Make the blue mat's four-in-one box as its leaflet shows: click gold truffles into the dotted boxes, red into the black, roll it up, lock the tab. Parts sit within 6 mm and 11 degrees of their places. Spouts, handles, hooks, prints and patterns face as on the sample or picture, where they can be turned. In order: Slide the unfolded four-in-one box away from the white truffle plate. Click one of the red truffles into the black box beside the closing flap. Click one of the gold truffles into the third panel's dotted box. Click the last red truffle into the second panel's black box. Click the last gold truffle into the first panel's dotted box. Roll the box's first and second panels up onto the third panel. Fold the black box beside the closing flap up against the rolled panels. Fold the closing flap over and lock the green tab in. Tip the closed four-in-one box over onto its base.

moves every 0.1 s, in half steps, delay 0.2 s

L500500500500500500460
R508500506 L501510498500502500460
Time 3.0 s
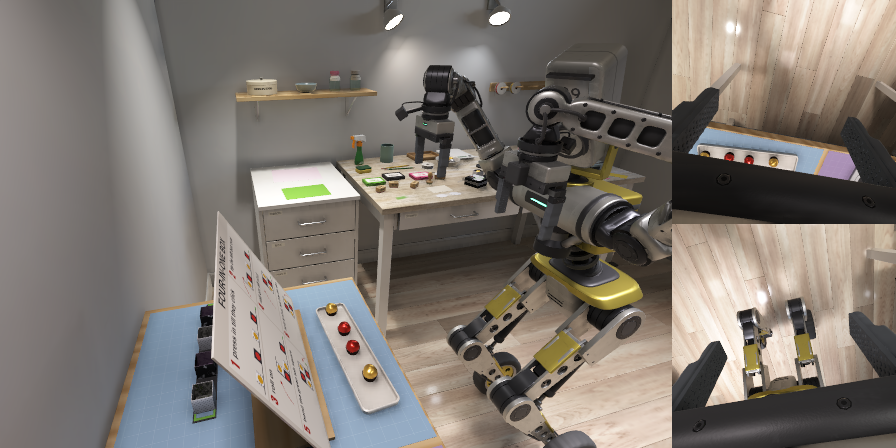C526 R564572478500600500473500596110e596533541 L592577407500600500527500404110e652540370

R520500514 L504526498498508499460
R531502521 L508554496496516495475
R540502527 L510584492496526492500
R542502531 L512608489495532489500e489532473
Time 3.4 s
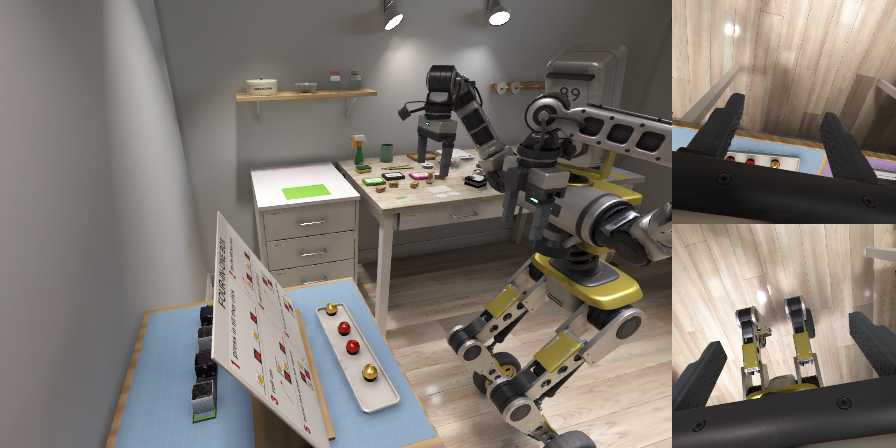C526 R566573480500600500473500596110e596533543 L593581407501600499523499403055e652541369

R543502532 L515620489495536489500e487532477
R543502532e511510541 L517624490494536491500
R545502530e506514541 L517624490492536490500
R545502530e506516538 L518622488493538488500e465546481
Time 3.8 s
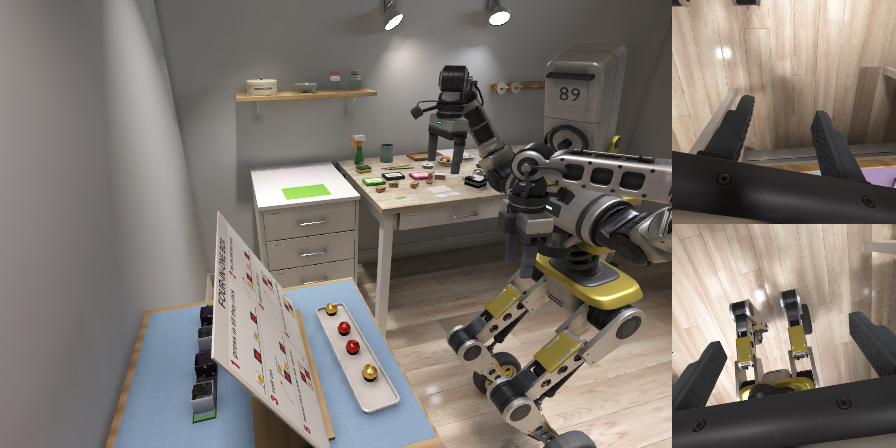C526 R575573487500600500473500596110e601533552 L595605405508600494499494400052e649547364

R545502530e504518537 L519622486493540488500e461560476
R542502531e505518535 L526622484493542488500e465568476
R542502531e506518533 L534618482493544488500e471570478
R545502530e502520533 L545612477492546487500e480576476
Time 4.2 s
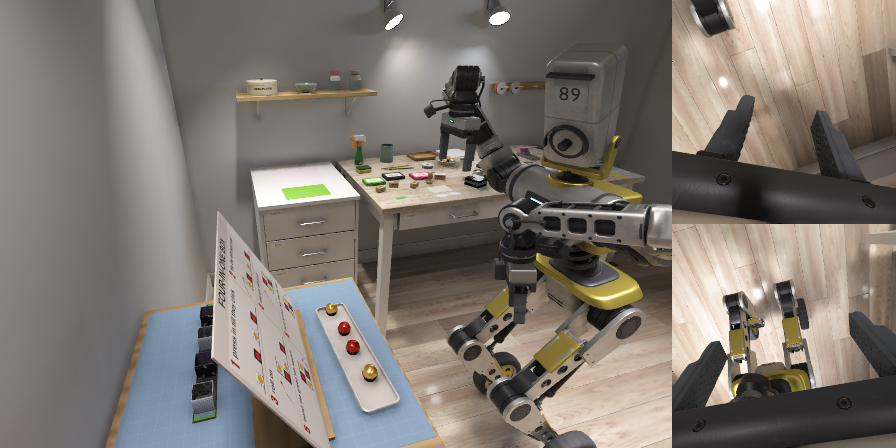C526 R585574493500600500473500596110e602537560 L600631402513598486470491405052e642557360

R545502530e499522530 L554604474492550487500e491582474
R539502529e495524525 L560596473493550485500e501580477
R534500525e498520521 L562588470491550484500e510582478
R523500516 L565582469490550486500e518582481
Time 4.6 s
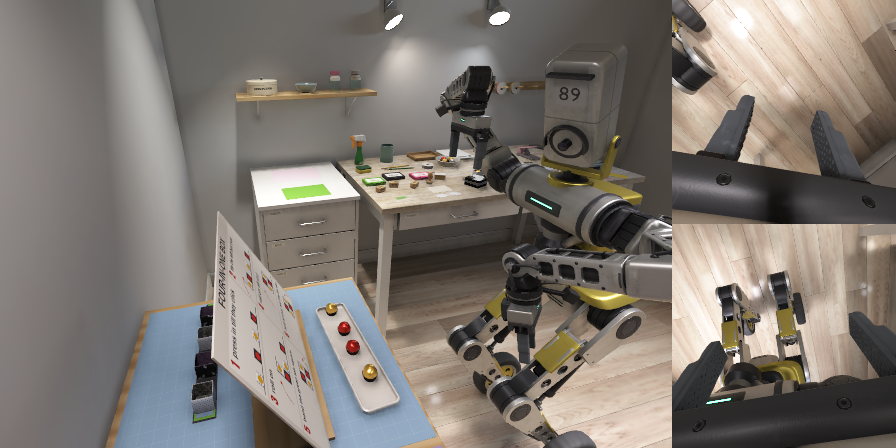C526 R594574500500600500473500596110e603541568 L610655397516596475437491423052e637574355

L566580470492550487500e526578484
Re498500499 L564578471492550487500e531574487
L558572472492546487500e536572490
R500500500 L546556478492536490500e531556494
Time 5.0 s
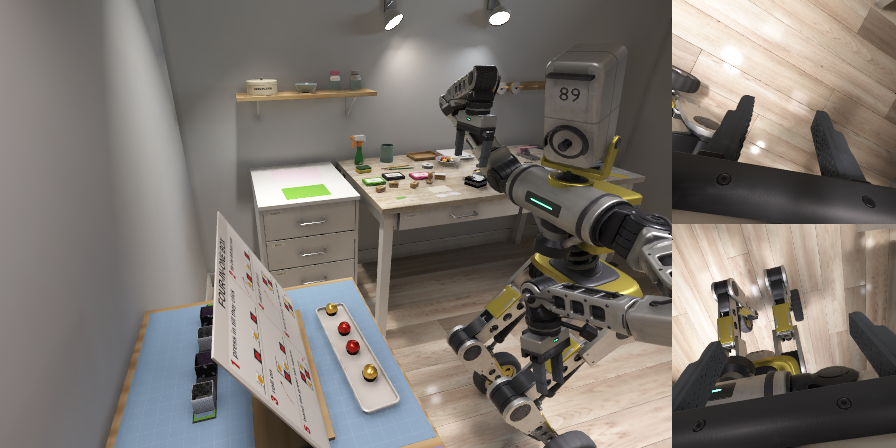C526 R598574503500600500473500596110e603544571 L624673390515592464413495451052e641591350

L532538485495526494500e522534496
L516522491498514496500e514518497
hold
L500500500500500500500
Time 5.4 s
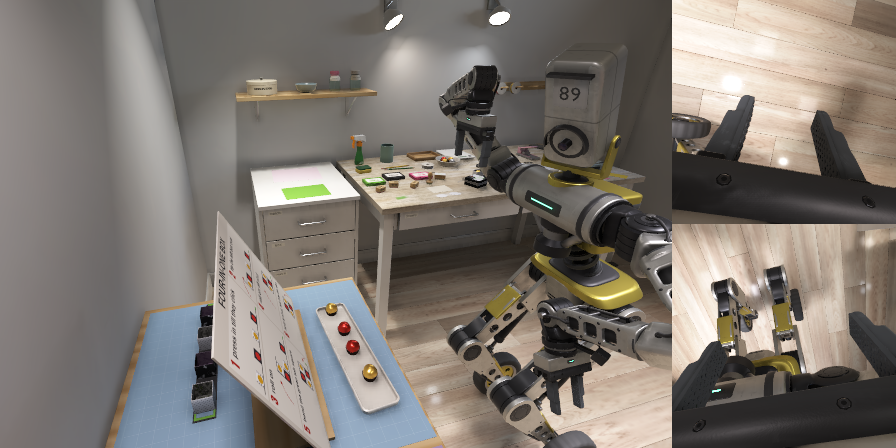C526 R598574503500600500473500596110e602543571 L633684386511589456403500474052e647603349

L500498500
hold
R500498500 L500498500
R500490500e502488501 L500490500e500490500
R500480500e502476501 L500480500e500478500
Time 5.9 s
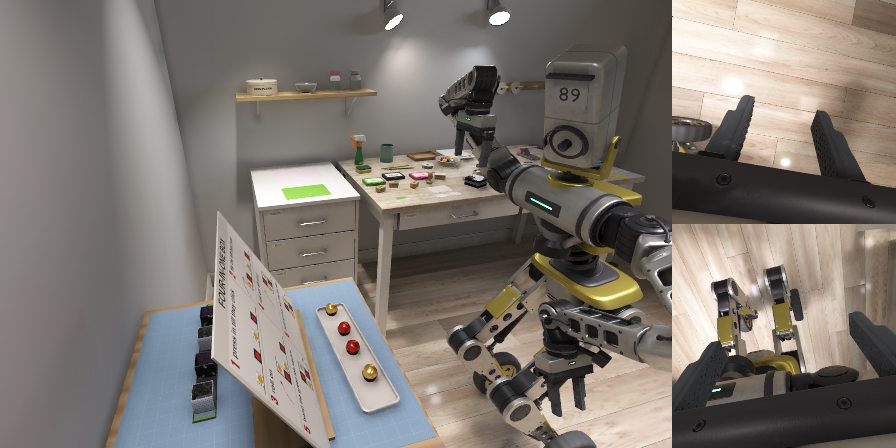C526 R598574503500600500473500596110e602544571 L633684386511589456403500475052e648604349

R500470500e500466500 L500470500e499468502
R500462500e500462500 L500462500e500462500
R500452500e499458497 L500452500e503458499
R500448500e499456497 L500448500e504454498
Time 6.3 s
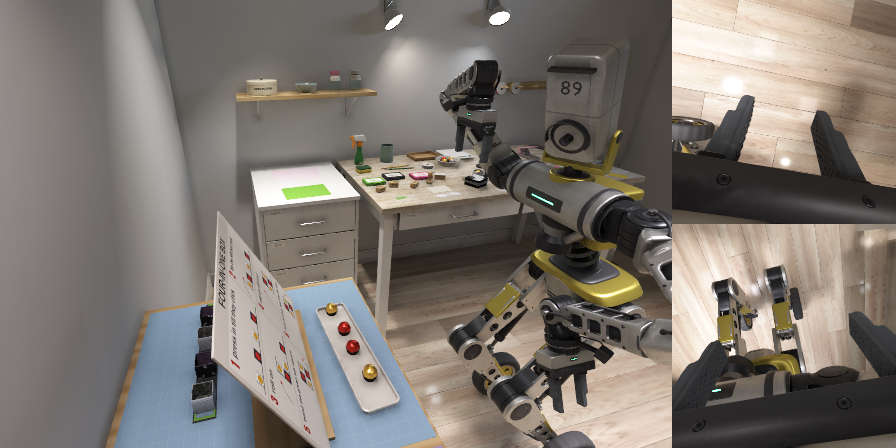C526 R598570503500600500473500596110e603539571 L633680386511589456403500475052e648599349

R500450500e499456497 L500450500e503454499
R500456500e500458500 L500456500e500458500
R500462500e500460500 L500462500e499460502
R500462500e500460500 L500462500e499460502
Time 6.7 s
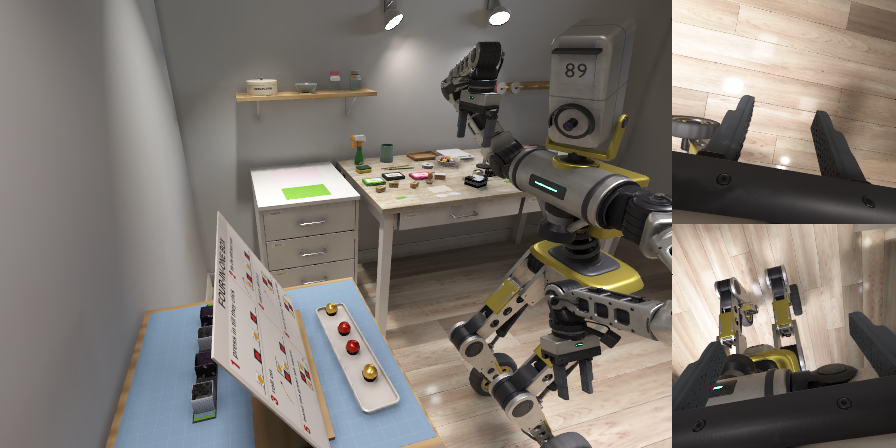C526 R598559503500600500474500596110e603530570 L633669386511589456403500475052e649590349

R500460500e500458500 L500458500e500460500
R500460500e500458500 L500460500e500460500
R500458500e500458500 L500460500e500458500
R500460500e500458500 L500460500e499458502
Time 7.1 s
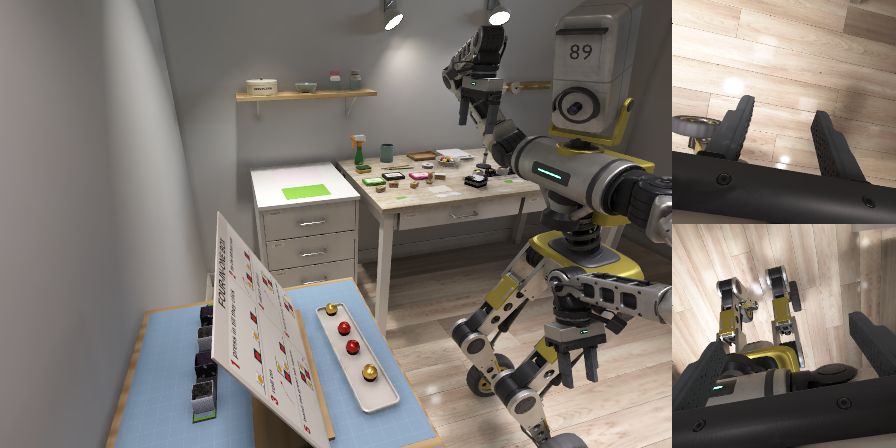C526 R598550503500600500473500596110e603521570 L633661386511589456403500475052e649581349

R500458500e500458500 L500458500e500456500
R500458500e500458500 L500456500e500458500
R500460500e500458500 L500460500e500458500
R500456500e500456500 L500458500e500458500
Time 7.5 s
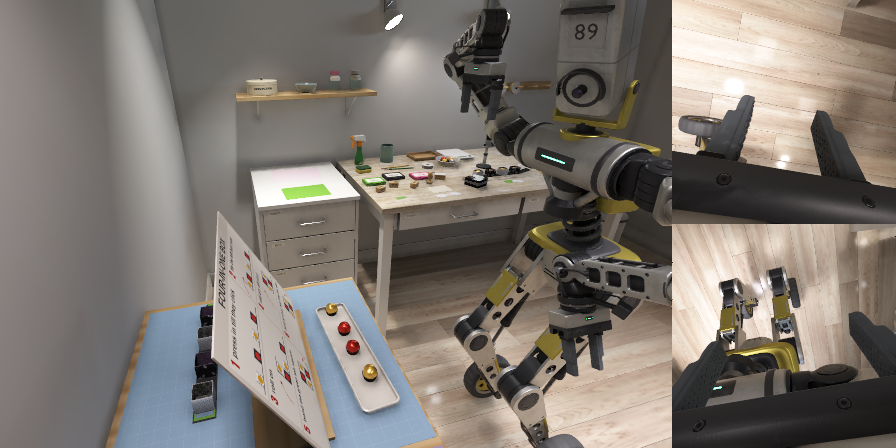C526 R598542503500600500473500596110e603512570 L633652386511589456403500475052e649572349

R500456500e500456500 L500458500e500456500
R500456500e500456500 L500456500e500456500
R500458500e500458500 L500456500e500456500
R500460500e500460500 L500458500e500458500
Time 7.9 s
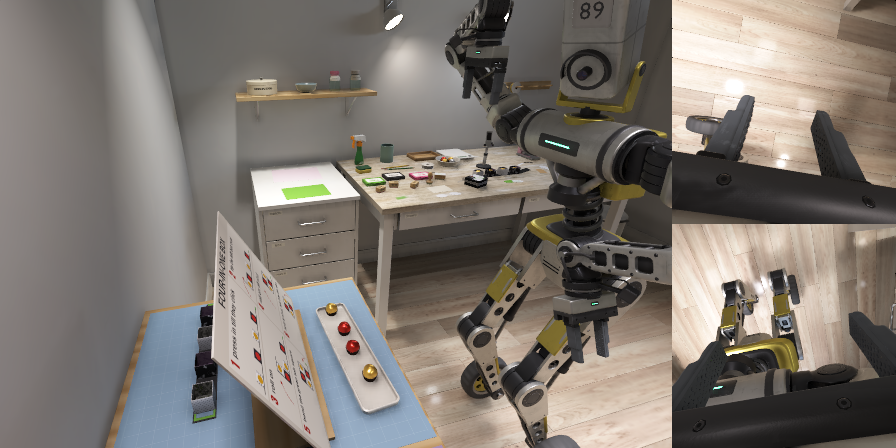C526 R598532503500600500473500596110e603503570 L633642386511589456403500475052e649563349

R500460500e500460500 L500460500e500460500
R500460500e500460500 L500460500e500460500
R500462500e500460500 L500462500e499460502
R500470500e499462502 L500470500e496464502
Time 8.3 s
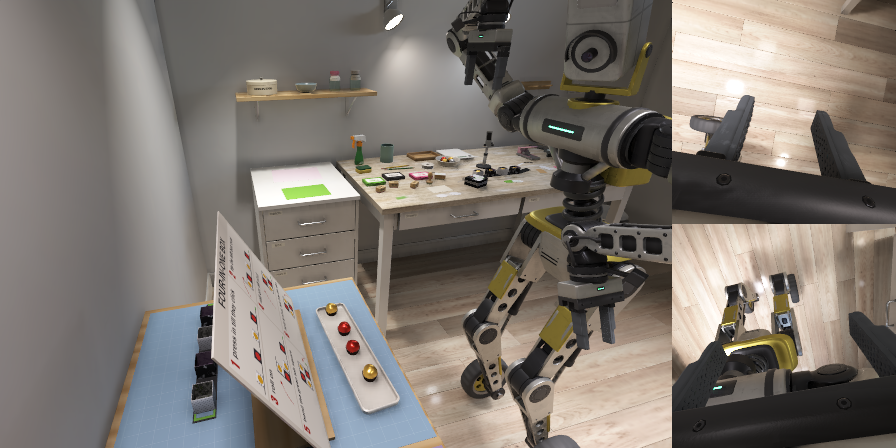C526 R598523503500600500473500596110e603494570 L633633386511589456403500475052e649554349

R500480500e499472504 L500482500e496474502
L500492500
hold
hold
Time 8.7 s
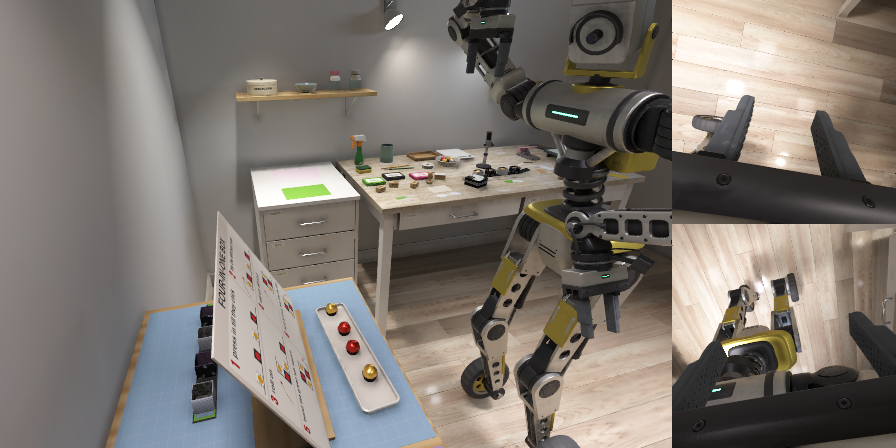C526 R598517503500600500473500596110e603486571 L633627386511589456403500475052e648546349

hold
L500498500
hold
B500500497
B500500489
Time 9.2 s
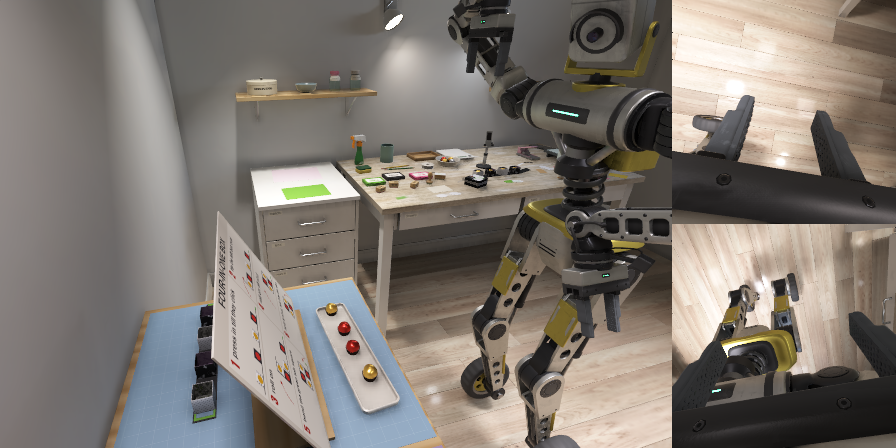C526 R598517503500600500473500596110e603486571 L633627386511589456403500475052e648546349

B500500479
B500500470
B500500462
L499500502 B500500453
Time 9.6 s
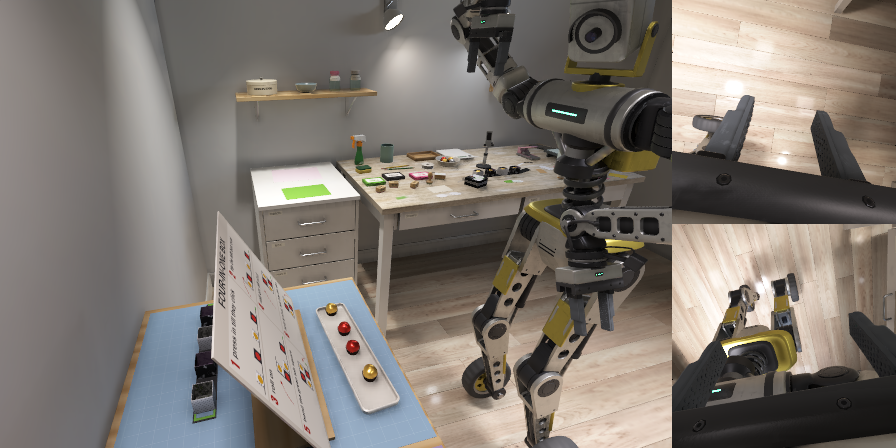C526 R599517505500600500478500597110e606486572 L629627387510589456402500479052e644546349

B500500445
R501500503 B500500439
B500500433
B500500428
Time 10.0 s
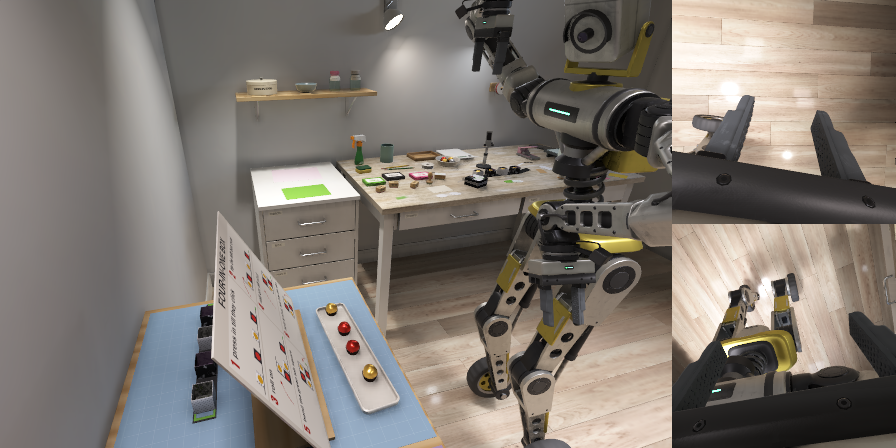C526 R604517515500600500492500600110e619486580 L616627394503589455400500494052e627546353

L498498499 B500500424
L498498499500502500500 B500500421
B500500418
B500500417
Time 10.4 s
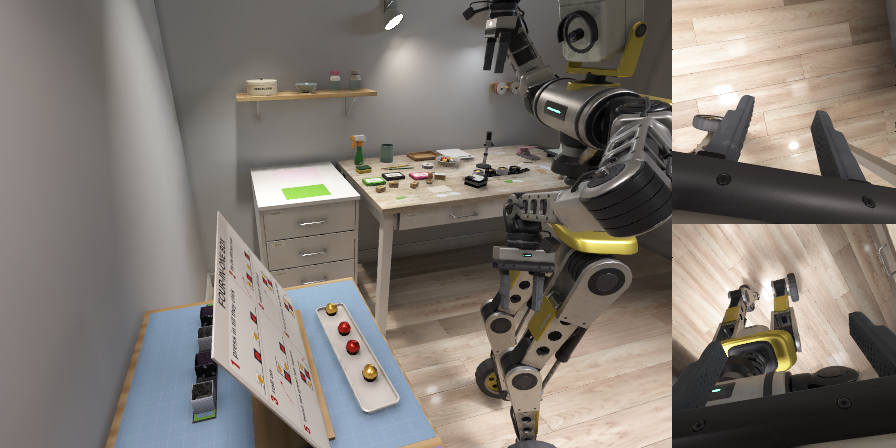C526 R614517527500600500514500599110e642486587 L599627406493589455401500515052e602546364

B500500418
B500500419
B500500421
B500500424
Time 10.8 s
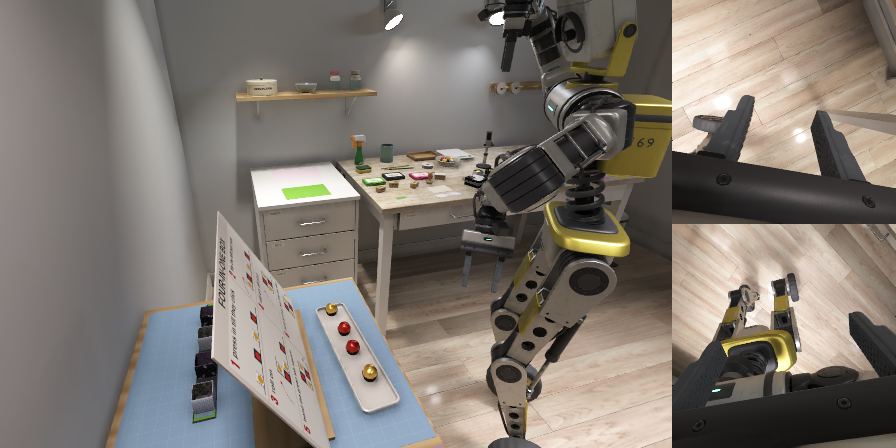C526 R628517538500600500538500593110e669486589 L584627424482589458408500540052e576546383

B500500429
B500500434
B500500440
B500500447
